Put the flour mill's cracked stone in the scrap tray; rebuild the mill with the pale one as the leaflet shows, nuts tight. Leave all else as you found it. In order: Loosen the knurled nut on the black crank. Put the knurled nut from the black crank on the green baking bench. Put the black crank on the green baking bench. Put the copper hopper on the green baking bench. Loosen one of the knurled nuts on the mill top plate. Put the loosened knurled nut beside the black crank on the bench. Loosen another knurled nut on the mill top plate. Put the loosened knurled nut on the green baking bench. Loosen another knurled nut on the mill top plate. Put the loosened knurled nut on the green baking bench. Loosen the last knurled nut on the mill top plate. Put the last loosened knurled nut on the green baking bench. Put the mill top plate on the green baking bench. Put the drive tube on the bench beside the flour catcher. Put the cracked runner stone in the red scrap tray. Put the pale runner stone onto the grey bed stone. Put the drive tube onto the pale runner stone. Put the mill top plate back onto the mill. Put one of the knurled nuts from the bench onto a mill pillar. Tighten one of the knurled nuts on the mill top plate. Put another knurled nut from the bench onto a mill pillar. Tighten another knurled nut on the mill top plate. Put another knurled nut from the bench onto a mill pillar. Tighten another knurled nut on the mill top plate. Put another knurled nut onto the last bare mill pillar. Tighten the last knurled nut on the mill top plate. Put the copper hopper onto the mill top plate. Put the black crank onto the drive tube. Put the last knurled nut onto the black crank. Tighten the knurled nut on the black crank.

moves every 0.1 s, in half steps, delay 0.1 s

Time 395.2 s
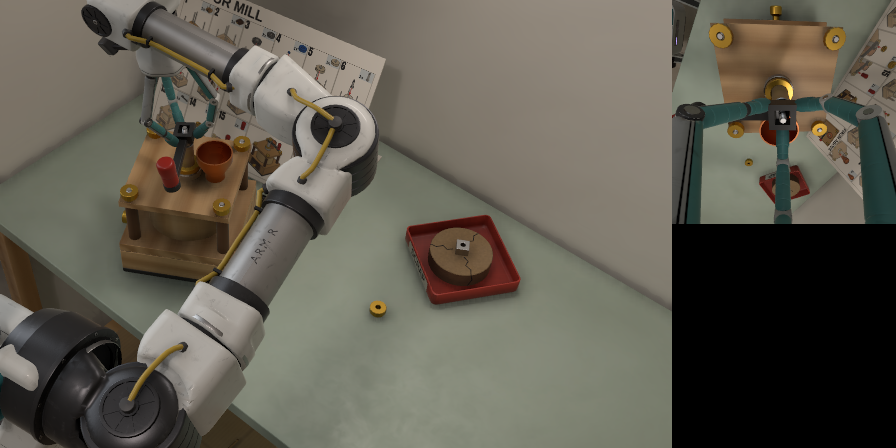C548 R460756525512599507559487579028t500477699i518509698m483508698e514695455

R500508500492500514500e512516497
R498510499491500516500e512516497
R498510499492500514500
R498508499494500511500
Rt501524492m516486493
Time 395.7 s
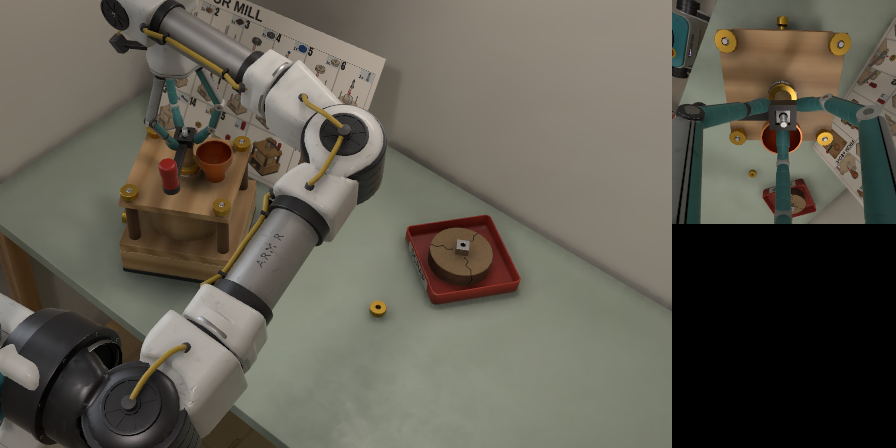C548 R460759525503600501560497580028t500477699i519509698m483508698e516698454

R496502499
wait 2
Rt500512497i489489496m508493497
Rt500500501i500500501m501500500
Rt500499500i501500500m499500500
Rt500499500i501500500m499500500
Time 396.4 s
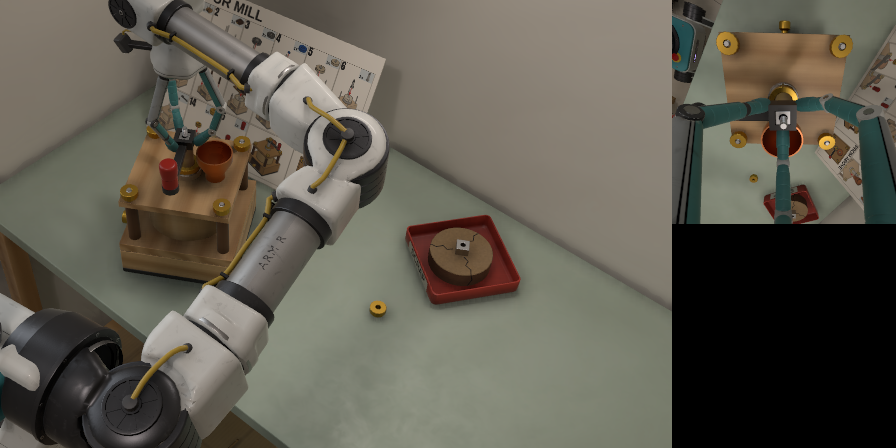C548 R460759525500600500560500580030t500477700i519510699m483509699e517699454

Rt500499499i501500499m499500500
hold
R497486498t500496500i504502500m495503500
R497462498t500495500i505503500m493505500
R500430497500494500500t500497500m495504500
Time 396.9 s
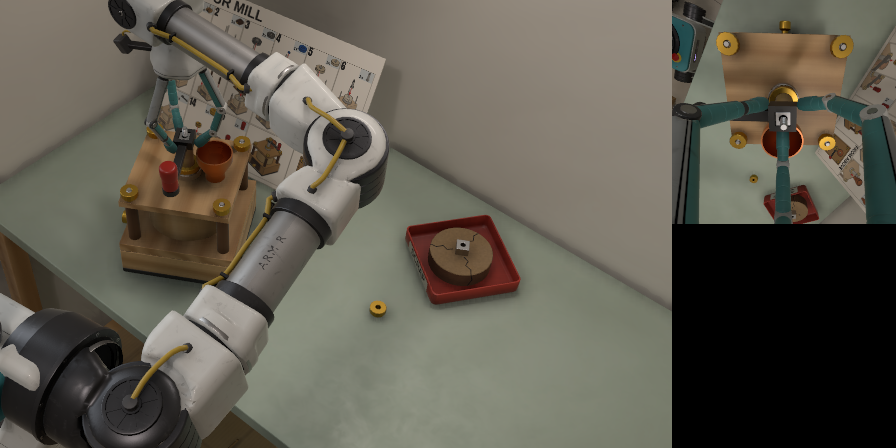C548 R459759525500600500560500580036t500474699i521511699m480510699e517699454

R504402495500482500500i502502501e485452494
R525390486500468500500t500501500i498500500m502500500e498432476
R558392473500454500500t500508498i489494498m511494498e518420456
R594416458500444500500t500501500i499500500m500500501e550438437
R621450446500438500500t500508499i491495498m509495498e576460419
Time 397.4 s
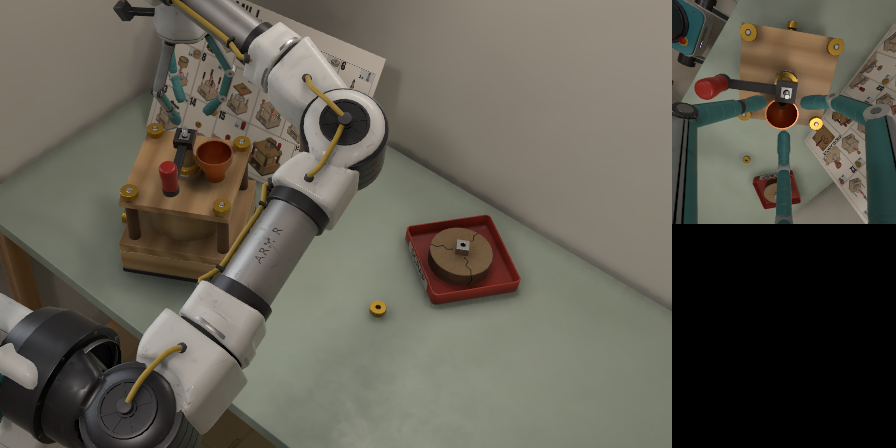C548 R463740523500600500546500589039t500473699i522513698m478512698e516688450

R634482438500436500500t500498501i504502501m496502501e591492416
R638506436498436499500i503502501m497502501e592518421
R638518439498436499500t500496501e587524418
R638524439498436499500i502501501e580522413
R637524438498436499500e574526411
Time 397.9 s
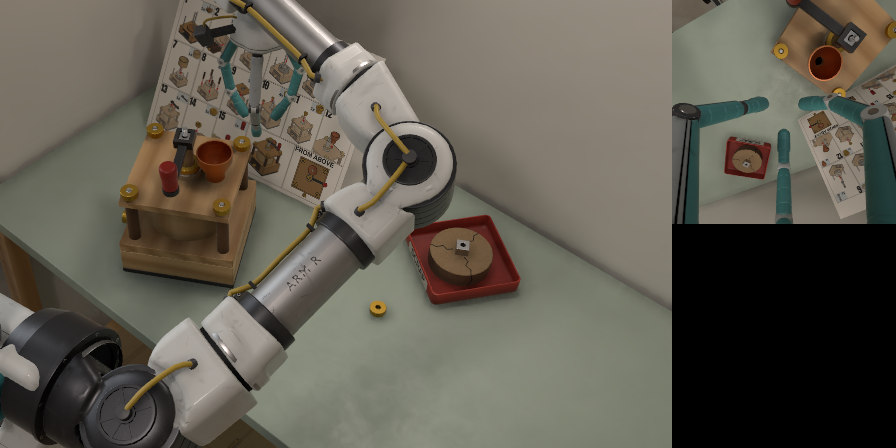C548 R492736511499600500501500600039t500474699i522513699m478513699e535685432

R637524438498436499500e569534412
R634534438500436497500
R632548441500438497500
R619568444498438499500
R603592452500436500500
